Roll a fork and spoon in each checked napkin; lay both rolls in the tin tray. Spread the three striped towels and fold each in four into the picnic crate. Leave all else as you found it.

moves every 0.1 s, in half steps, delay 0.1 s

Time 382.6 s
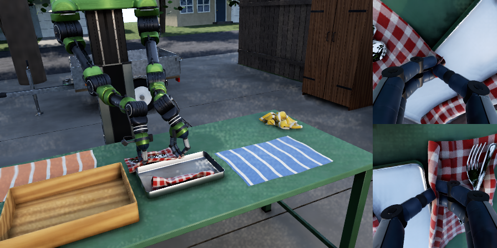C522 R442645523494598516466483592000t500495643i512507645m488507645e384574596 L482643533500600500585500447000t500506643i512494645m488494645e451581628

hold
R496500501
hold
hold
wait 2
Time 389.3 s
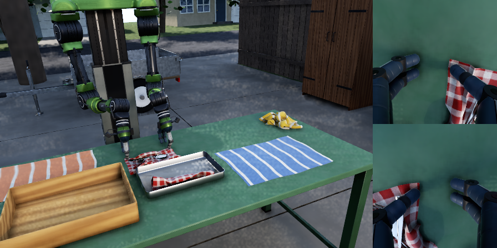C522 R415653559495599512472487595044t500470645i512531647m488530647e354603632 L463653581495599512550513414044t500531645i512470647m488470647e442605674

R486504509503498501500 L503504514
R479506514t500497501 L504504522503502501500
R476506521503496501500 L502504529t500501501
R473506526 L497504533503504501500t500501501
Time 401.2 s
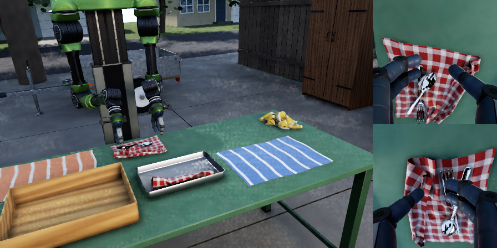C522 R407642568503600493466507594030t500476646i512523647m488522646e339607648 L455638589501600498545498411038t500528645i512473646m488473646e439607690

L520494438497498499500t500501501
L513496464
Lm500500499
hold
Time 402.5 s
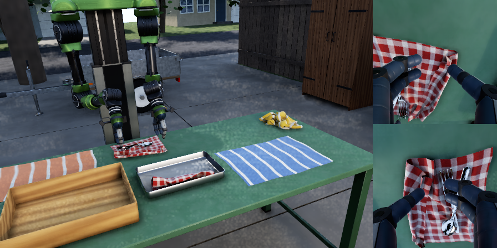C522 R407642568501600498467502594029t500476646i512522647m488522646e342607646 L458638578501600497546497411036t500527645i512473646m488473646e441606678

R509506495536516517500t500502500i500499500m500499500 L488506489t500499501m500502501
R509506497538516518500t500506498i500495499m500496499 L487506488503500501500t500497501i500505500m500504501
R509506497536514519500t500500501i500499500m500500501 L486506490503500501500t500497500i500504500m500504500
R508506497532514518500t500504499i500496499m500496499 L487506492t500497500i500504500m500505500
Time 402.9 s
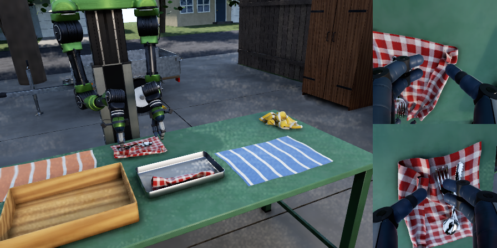C522 R408643568493598517476481595022t500480645i512519646m488520646e350605636 L456639576501600498546498411031t500524645i512476646m488476647e441606676

R506508498527512516500t500499500i500500501m500500501 L489506493t500496499m500503499
R504508499524510515500t500504499i500496499m500496499 L490506495t500498500i500503500m500503500
R504510499519508512500t500498501i500501501m500500501 L492506494503500501500t500497500
R504510499516506509500 L492508496t500494498i500505499m500505499
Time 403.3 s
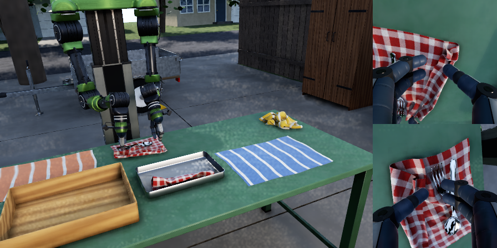C522 R409645568486593535485463592018t500482644i512517646m488518646e358602628 L454640574500600499546499411023t500520645i512480646m488480646e440605675

R502512499 L495508498t500499500i500501500m500501500
R500512500505502502500m500501500 L498508501500500500500t500495499i500505499m500505499
R499516503 L498506501t500503502i500499501m500499501
R499518503 L499506503t500502501
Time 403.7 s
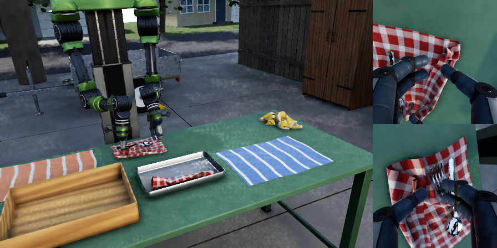C522 R410647567483589542489456589020t500481645i512518647m488518647e361600624 L453642574500600500546500411016t500517644i512483646m488483646e440605673

R499520503 L499508503t500503501
R501520502 L499508503
R501518502 L500510500
R499516503 L500510500
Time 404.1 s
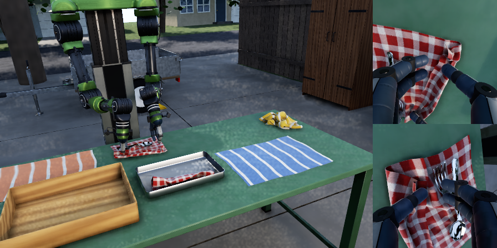C522 R410650567483589542490456589020t500481645i512518647m488518647e360600624 L453643574500600500546500411019t500519645i512482647m488482647e440605674

R499510503 L499512503
L499516503
R498504501 L499520503
R499504498t500498501 L500520500
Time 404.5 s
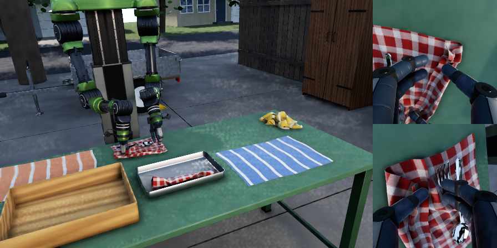C522 R410652567483589542490456589019t500482645i512518647m488518647e360600624 L453645574500600500546500411019t500519646i512482647m488482647e440605674

R500504494497500499500 L500516500
R502504487495500498500 L500512500503500501500
R502502480490500497500t500495502 L498510501503500503500
R502502476488500496500 L498510501505500502500
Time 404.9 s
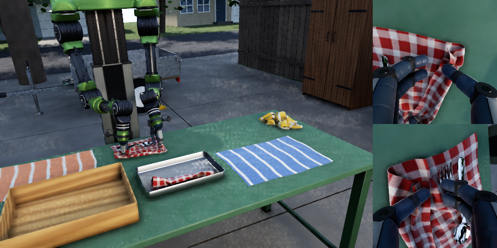C522 R410652566483590541489457590017t500484644i512518647m488518647e360600624 L453648574500600501546501411019t500519646i512482647m488482647e440605675

R502502476487500494500t500494502 L500510500505500502500
R502502480485500495500t500493502 L500510500
R499504485485500493500 L501510502503500501500
R499504492483500493500t500492503 L499510503
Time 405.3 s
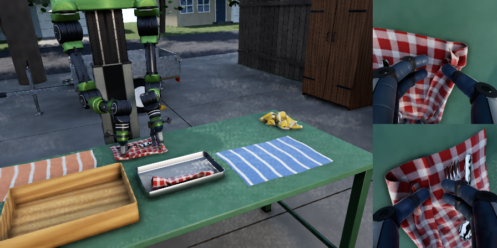C522 R411652562486593535488464592017t500484645i512518647m488518647e360600624 L453650574498600503545504411019t500519646i512482647m488482647e440605673

R497506497480500490500t500492503 L499510503
R498506501475500490500t500491503 L498510501
R497508503473500488500t500491502 L500510500
R497510503473500488500 L500508500
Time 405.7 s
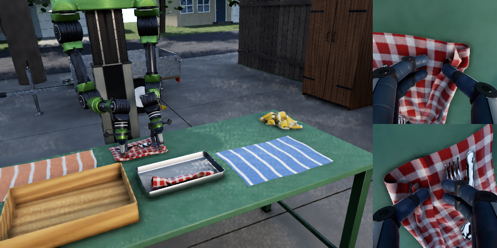C522 R411652561490597524487475596018t500483645i512518647m488518647e357602628 L453652574498600504545504411019t500519646i512482647m488482647e440605673

R497510503473500488500t500490502 L500508500
R497510503475500490500 L501506502
R497510503480500490500 L501506502
R497510503485500495500 L499506503t500501500
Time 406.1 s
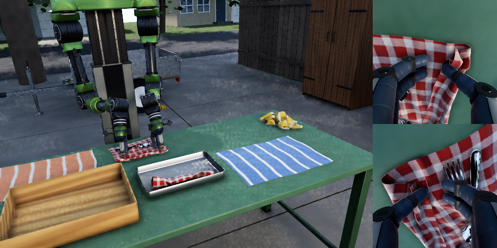C522 R411653561497600509486491599021t500480645i512518647m488518647e351605635 L453653574498600504545504411019t500518645i512482647m488482647e440605673

R496510501492500496500i500501500
Lt500502501
Rt500494502i500502500 Lt500502501
R498508501500500500500
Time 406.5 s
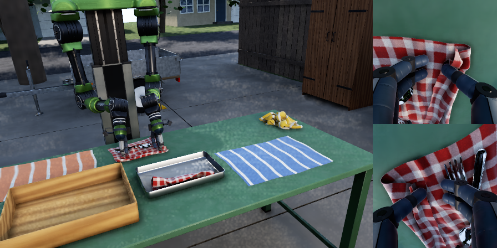C522 R411653561500600502485498599022t500479645i512517646m488518647e348605639 L453653574498600503546504411019t500518645i512482647m488482647e440605673

hold
Rt500495502 Lt500503501
Ri500502501
hold
Rt500495502
Ri500502501
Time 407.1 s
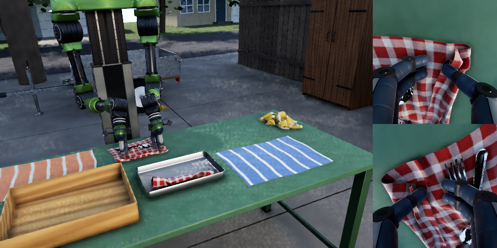C522 R411653561500600501485499599021t500480646i512518647m488518647e348606639 L453653574498600503546504411019t500518645i512482647m488482647e440605673

Rt500496502 Lt500503502
hold
Lt500504502
Ri500503501
Rt500493501i500505500m500502500 Lt500507501i500497500m500498500
hold
Ri500505500 Lt500508501i500498500
Rt500493501i500504501
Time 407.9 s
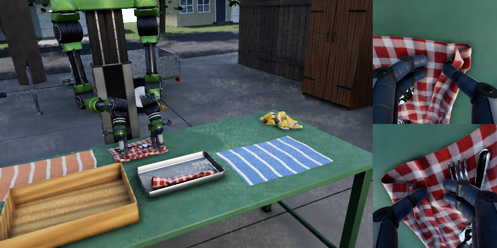C522 R411653561500600501485499599024t500479646i512521646m488520647e348606639 L453653574498600503546504411023t500520645i512480647m488481647e440605673

R497508499t500490501i500506501m500503500 L500506500t500509501i500498500m500497500
R497508497t500491501i500504501m500501500 L501506497t500507501i500499500m500499500
R498508494500502500500t500488501i500509501m500505500 L503506497t500510501i500496500m500496500
R498508494t500491501i500506501m500502500 L503506497500500500500t500508501i500498500m500498500
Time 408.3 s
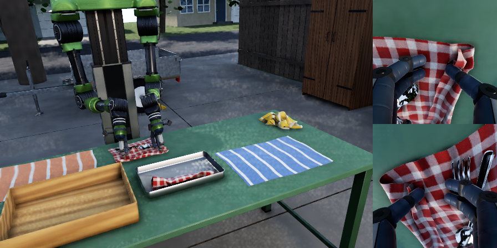C522 R411653560500600501485499599030t500475645i512523646m488521647e348606639 L453653574498600503546504411028t500524645i512479647m488479647e440605673

R500508494t500487501i500511500m500506500 L502506495t500511501i500495500m500495500
R500508494t500490501i500508500m500503500 L502506495t500508501i500498500m500498500
R499508492t500487500i500511500m500506500 L502506495t500511501i500495500m500495500
R499506492 L502506495t500508501i500497500m500497500
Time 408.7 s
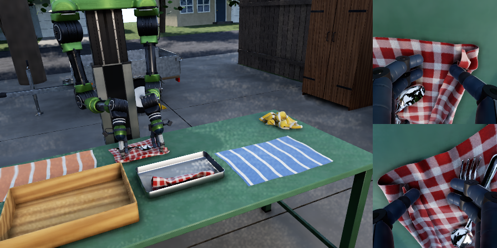C522 R411653559500600500486500599043t500468645i512531647m488526647e349605638 L454653573498600503546503411038t500530645i512475647m488475647e441605672

R499506492t500487500i500509500m500508500 L504506494t500510501i500495500m500494500
R498506494t500490500i500508500m500508500 Lt500507501i500497500m500497500
R498506494500500500500t500491500i500508500m500509500 L503506497t500510500i500495500m500495500
R498506494t500490500i500508500m500503500 L503506497t500507500i500497500m500497500
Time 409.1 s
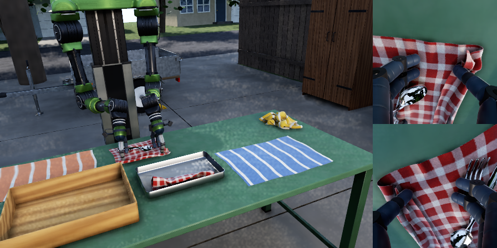C522 R411654558500600501486500599061t500457645i512539646m488533646e349605637 L454653571499600502546503411049t500536646i512470647m488470647e441605672

R498506494t500497500i500503500m500501500 L503506497t500509500i500495500m500495500
R500506494t500502500i500499500 L502506495500500500500
Rt500505500i500499500m500506500 L502506495t500508500i500495500m500495500
R500506494i500497500m500498500 L502504495t500506500
